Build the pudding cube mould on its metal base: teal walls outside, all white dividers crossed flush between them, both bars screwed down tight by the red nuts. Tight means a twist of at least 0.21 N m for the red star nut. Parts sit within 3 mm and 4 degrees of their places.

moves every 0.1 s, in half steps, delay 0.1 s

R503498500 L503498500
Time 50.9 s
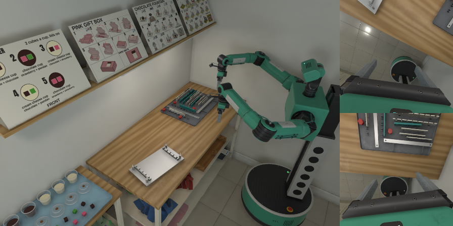C536 R608755705500600501531500595110e691713746 L593754593501600500532500595110e635713511

B502501502
B507504506
B514508512
B521511518
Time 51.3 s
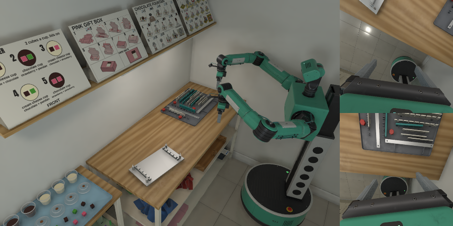C536 R605755703499600500530500595110e688713745 L592753591500600500531500595110e634713509

B528515525
B533519530
B539522534
B543524538
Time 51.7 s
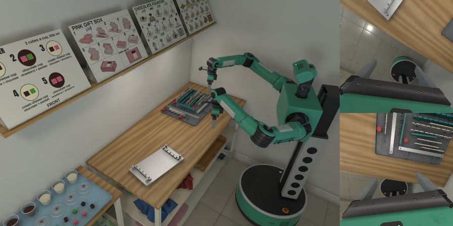C536 R583755688500600500522500598110e666713737 L579754575501600500523500597110e628713499

B547527543
B550529545
B553530547
B555532549
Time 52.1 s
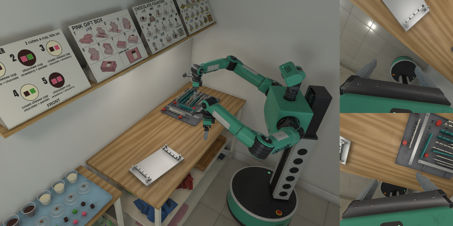C536 R551755659500600500509500600110e628713720 L562754547501600500510500600110e621713479

B554532549
B554531549
B553530548
B550528545
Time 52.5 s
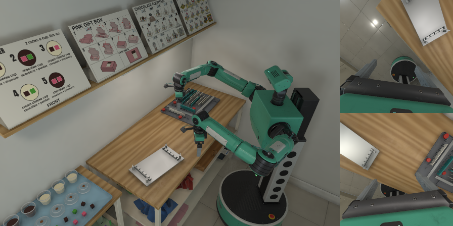C536 R518755621500600501494499600110e586713693 L546754512501600501495500600110e616713453

B547527542
B544525539
B538522534
B533519530
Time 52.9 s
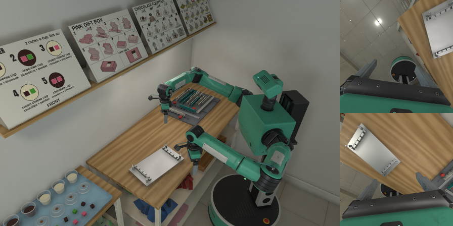C536 R496755586500600501482499598110e553713666 L538754482501600501482499598110e614713431

B528516526
B522512520
B515508513
B508504506
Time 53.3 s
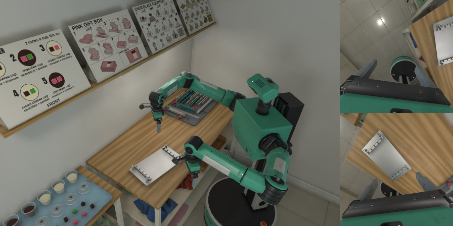C536 R486755565499600501474499597110e535713647 L535754464500600501475499597110e615713418

hold
hold
hold
hold
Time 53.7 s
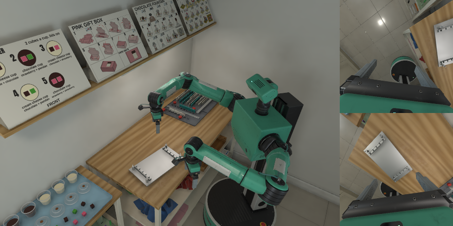C536 R486755564499600500474500597110e533713644 L535754463500600500475500597110e615713416

hold
hold
hold
hold
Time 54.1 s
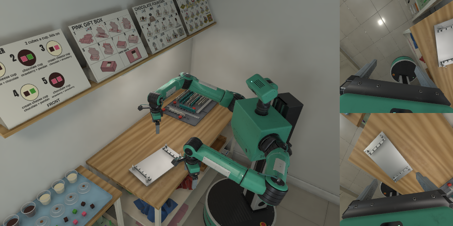C536 R485755564499600500474499597110e533713644 L535754463501600501475500597110e615713416

hold
hold
R508516525500508500460
R519534551500516500460
R524548573500522500460
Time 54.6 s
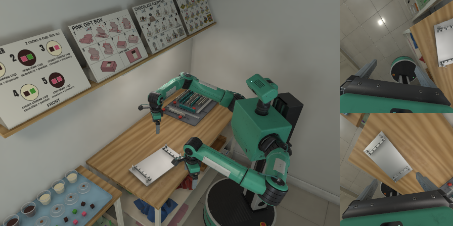C536 R486756566499600501476499597105e533714646 L535754462500600501475499597110e614713416

R528556584500526500460
R531558589498530499460
R530556591498530499475
R530554591501530498500e537526578
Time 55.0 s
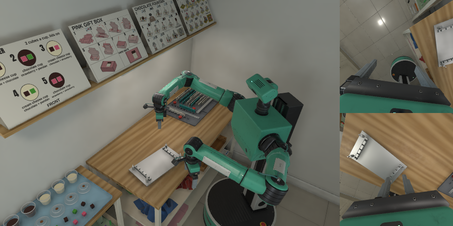C536 R491768583499600500496500600026e538720664 L535754463500600501475500597110e615713416

R532552592501530498500e541524574
R532548592500532500500e545528572
R532548595500532500500e551530571
R532544595501530498500
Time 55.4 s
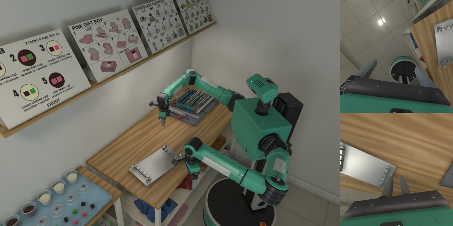C536 R497780604499600500520500598020e548726682 L535754463500600501475500597110e615713416

R532542595501532498500
R534542596500534500500
R534538599500532500500
R534532599500532500500
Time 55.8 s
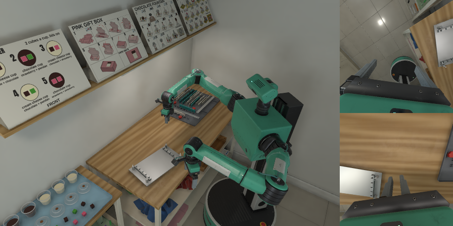C536 R503791625499600500543500590020e562733698 L535754463500600501475500597110e614713416

R532530597501534498500
R531528599501534498500
R533526600500534500500
R534522601500534500500
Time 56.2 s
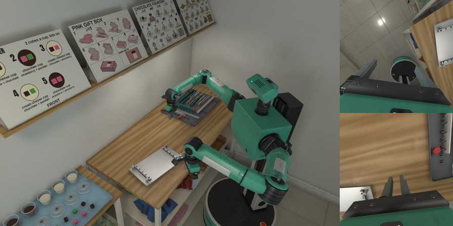C536 R510798647500600500565500576020e579740710 L535754463500600501475500597110e614713416

R536518603500534500500
R533514603500534500500
R533512603501534498500
R533508603503534500500e571522513
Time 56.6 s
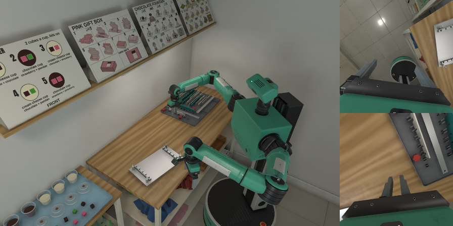C536 R517802670500600499582500557020e598745718 L535754463500600500475500597110e614713416

R534504601502534501500e565524511
R534502601500536500500e562518509
R535500604501536498500e555516505
R533498603503534500500e549516503
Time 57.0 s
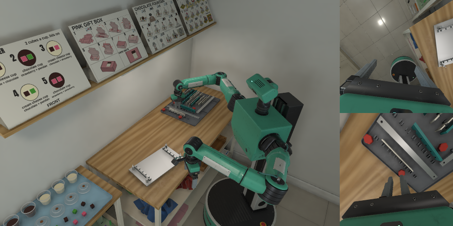C536 R524804693500600500595500533020e613750721 L535754463500600500475500597110e614713416

R535498604502534501500e543514501
R535498604500536500500e538512500
R533496603502536501500e531510499
R533498606503534500500e524510499
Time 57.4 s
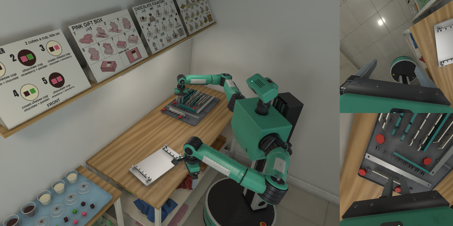C536 R531804717500600499600500506020e624754721 L535754463500600500475500597110e614713416

R533498606503534500500
R531496602500534500500
R533498603500536500500
R534504601503536500500e497504500
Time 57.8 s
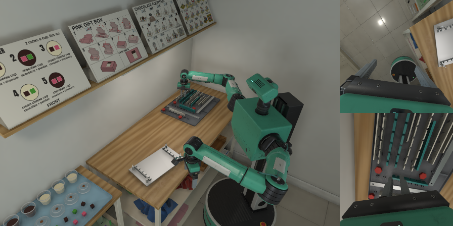C536 R538804740500600499598500479020e629755721 L535754463500600500475500597110e614713416

R534512601503534500500e496504499
R530522591502530501500e489498501
R526532580503526500500e484496500
R519536559503520500500e482498501
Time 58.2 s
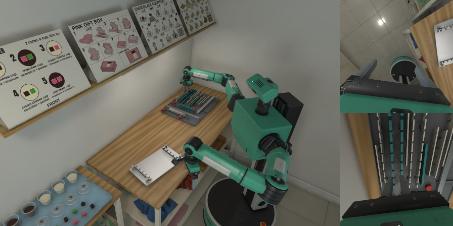C536 R545808762500600499589499455020e628755721 L535754463500600500475500597110e614713416

R513534538502514501500e484502500
R508526522502508501500
R504514508
R502504501
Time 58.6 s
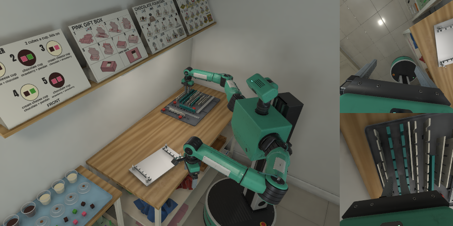C536 R548816772500600499583499445020e625755721 L535754463500600500475500597110e614713416

R501500498
R501498498
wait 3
R502496497
R502494497
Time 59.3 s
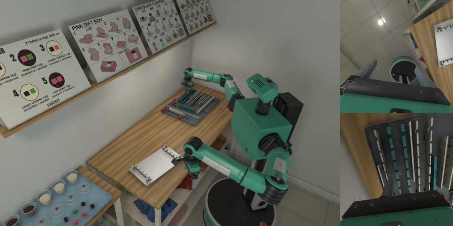C536 R548817773500600500584500445020e625755721 L535754463500600500475500597110e614713416

hold
hold
hold
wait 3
R505516497503502500500
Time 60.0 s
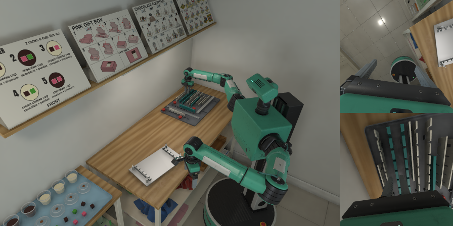C536 R548816772500600500584500445020e625755721 L535754463500600500475500597110e614713416

R508536496
R507538498
R503528500
R503514500
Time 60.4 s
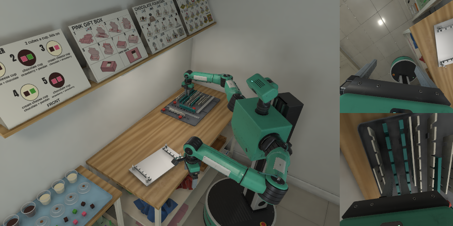C536 R548823772500600501583500444020e626755721 L535754463500600500475500597110e614713416

hold
hold
R501496498500500500480
hold
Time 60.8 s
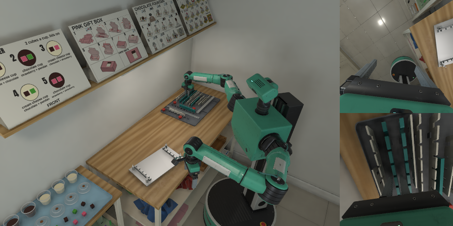C536 R548825772500600501583500444018e626755721 L535754463500600500475500597110e614713416

hold
hold
R502492497
R502470497e507506498
R501442496
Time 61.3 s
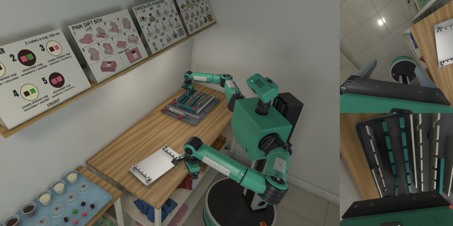C536 R548824772500600501583500444007e626755721 L535754463500600500475500597110e614713416

R497424478
R492420453
R486438425500502500500e518504499
R481462405e520508498
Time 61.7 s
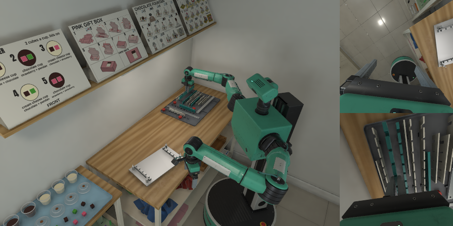C536 R547810767500600501583501444007e629754721 L535754463500600500475500597110e614713416

R478480396498504499500e511504499
R476490392e503502500
R479496391497502500500e500502500
R479498391497502500500e494500501
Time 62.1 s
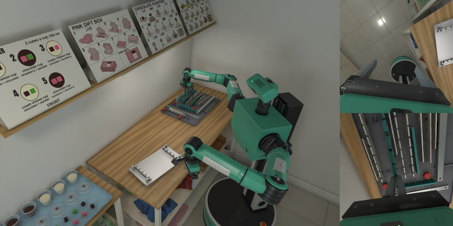C536 R543804746501600502582501442007e633756721 L535754463501600500475500597110e614713416

R479498391e489498501
R478498390497502500500e479500501
R478498390497504500500e473496502
R478498393e468492502
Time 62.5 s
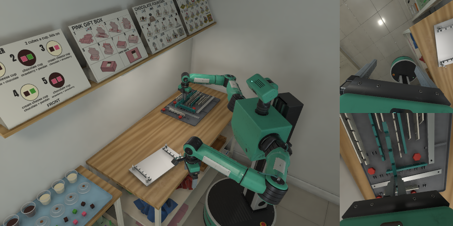C536 R538804722500600501581500441007e631756721 L535754463500600500475500597110e614713416

R479498391500502500500e458490502
R478498393500504500500e455484502
R479498391e446482500
R481498393498502499500e440484498
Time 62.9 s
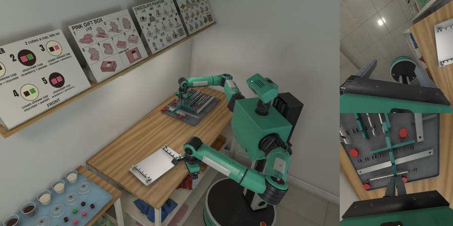C536 R533804699500600502579501439007e623753721 L535754463501600500475500597110e614713416

R479496394
R477496394499502502500
R479498394500504500500
R479496394
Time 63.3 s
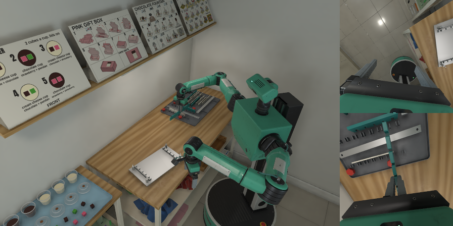C536 R528804675500600501578501438007e609749720 L535754463500600500475500597110e614713416

R481496395500502500500
R479498394499502502500
R479498394497502500500
R478496396498502499500e406470458
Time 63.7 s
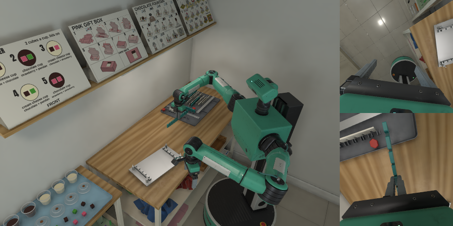C536 R523804652500600502577501436007e590744715 L535754463500600500475500597110e614713416

R478496396500504500500e403464448
R478496393
R478496396
R478498396500502500500
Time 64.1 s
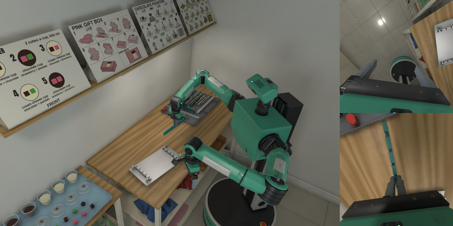C536 R518804628501600501576500435007e570737704 L535754463501600500475500597110e614713416

R480498397500504500500
R478498396499504502500
R478498396e426484416
R478498396499502502500
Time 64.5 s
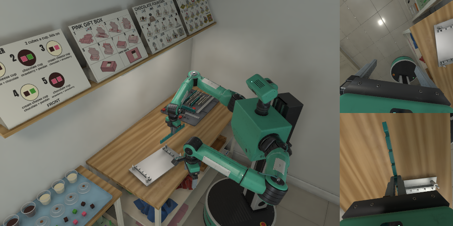C536 R513804605501600501574500433007e551734688 L535754463500600500475500597110e614713416

R478496396
R478498396500502500500
R477498397502504501500
R477498397e456496401
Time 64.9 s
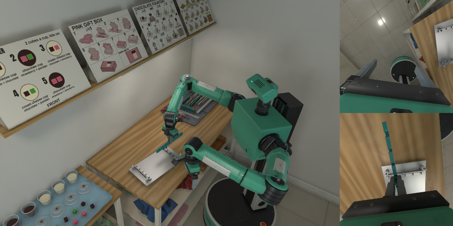C536 R508804581501600501573500432007e537732668 L535754463500600500475500597110e614713416

R478496396499502502500e461498398
R479496399e469502401
R479500404499502502500e475506403
R482502419
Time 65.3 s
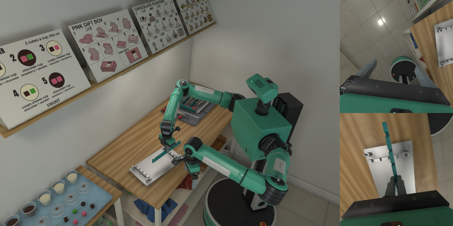C536 R503804558501600501572500430007e529731645 L535754463500600500475500597110e615713416

R490500451
hold
hold
R501498506
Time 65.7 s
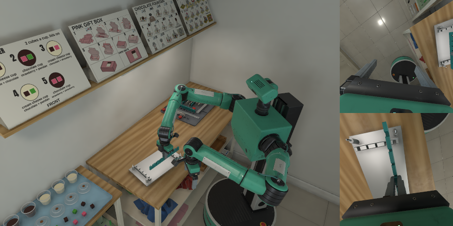C536 R501805546501600501571501430007e527732634 L535754462500600501475500597110e615713416

R500500500
R497502482500502500500
R493506467
R495506471
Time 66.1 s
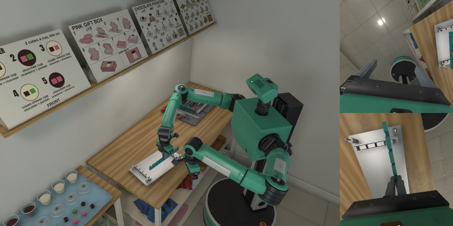C536 R500805545501600501571500429007e527733632 L535754463500600501475500597110e615713416

R498504486
R500500497499500502500
R502498501
hold
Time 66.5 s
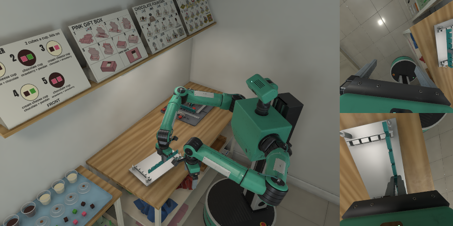C536 R499807540500600501571500429007e526734628 L535754462500600501475500597110e615713416

hold
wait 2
R502498504
R502500507
hold
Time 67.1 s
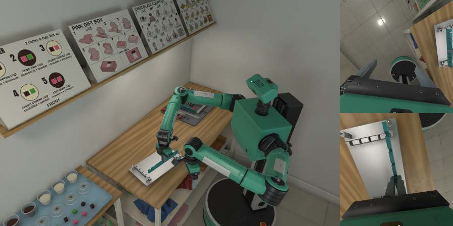C536 R499806540500600501571500429007e526734628 L535754463500600501475500597110e615713416

hold
hold
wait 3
R501512498
R499526494499498502500
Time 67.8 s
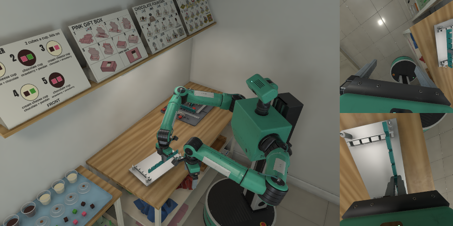C536 R499807541500600501571500429007e526734628 L535754463500600501475500597110e615713416

R500534497
R500532500
R502528504
R502522504
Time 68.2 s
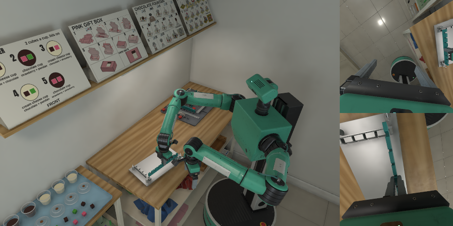C536 R499815540500600500571500430007e526737627 L535754463500600501475500597110e615713416

R500514503
R502512501
R502512501
R503514502
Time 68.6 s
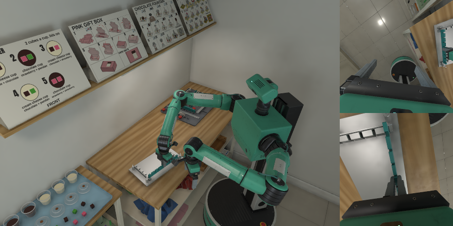C536 R499818540499600500571501430007e526740627 L535754463500600501475500597110e615713416

R502516501
R502514501
R502512501
R502506501
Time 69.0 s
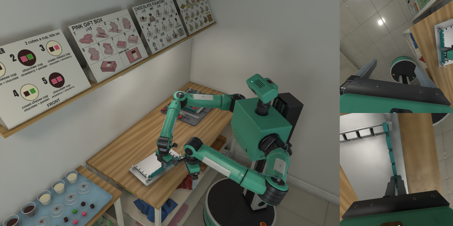C536 R499822540500600501571501430008e525742626 L535754462500600501475500597110e615713416

hold
hold
hold
R502500501499500502512
hold
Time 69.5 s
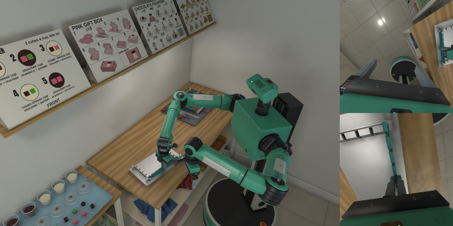C536 R499822540500600501571501430007e525742626 L535754463500600501475500597110e615713416

hold
hold
R502492501
R502470501
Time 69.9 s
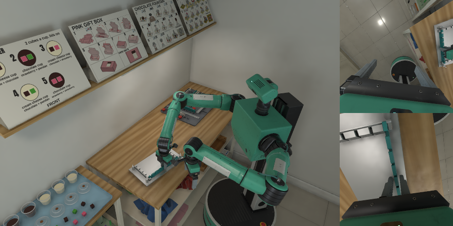C536 R499822540499600500571501430019e525742626 L535754463500600501475500597110e615713416

R502446507
R508434532
R516436564500500500495e510460562
R523454587498498499500e515468581
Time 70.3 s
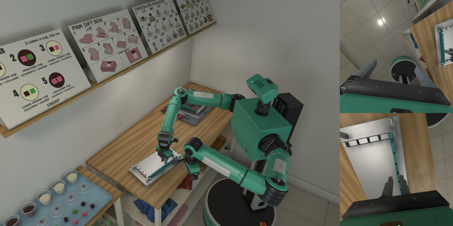C536 R500811544499600500571501430019e526737630 L535754462500600501475499597110e615713416

R526476602
R528492606501498498500
R528498606501496498500
R528500606
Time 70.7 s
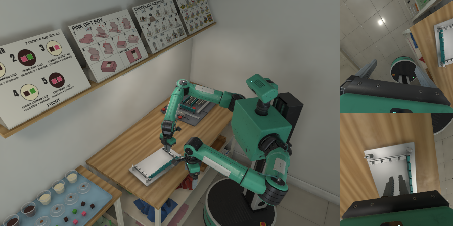C536 R505806566499600500572501431014e531732651 L535754463500600501475500597110e615713416

R527500604501498498500
R526498605501498498500
R526498605500496500500e554502586
R527500604e559502583
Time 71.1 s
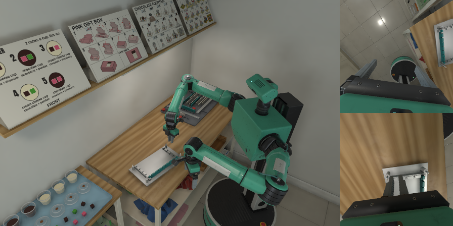C536 R510806590499600500574501433014e540733673 L535754463500600501475500597110e615713416

R527500604501498498500
R527498604501498498500
R527498604500496500500
R527498604
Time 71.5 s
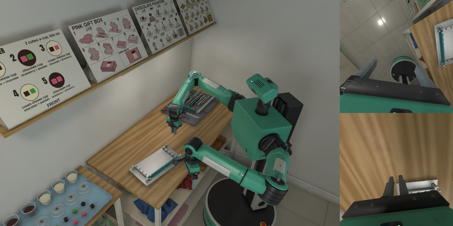C536 R516806613499600500575501434014e555735693 L535754463500600501475500597110e614713416

R527498604501498498500
R526498602501498498500
R527498601500496500500
R527498604
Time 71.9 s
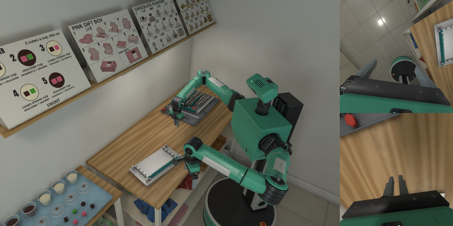C536 R521806636500600500577500436014e575740708 L535754463500600501475500597110e614713416

R526498602500498500500
R526500602
R526500600501498498500
R526498602503496500500e583526518
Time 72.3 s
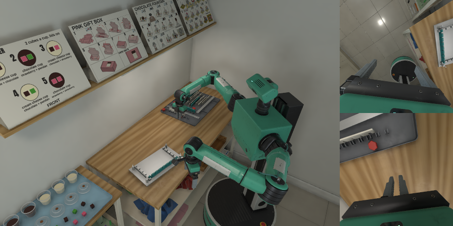C536 R526807659500600500578500437014e596745717 L535754463500600501475500597110e614713416

R526498605502496501500e577528513
R526498602e572524509
R527498604500498500500e567520505
R526498605e560520502
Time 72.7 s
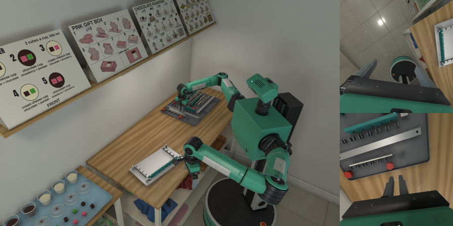C536 R532806682500600500579500439014e615751721 L535754463500600500475500597110e614713416

R526498605502498501500e554516500
R526498602502496501500e545514498
R526498600e538512497
R526498602503498500500e528510497
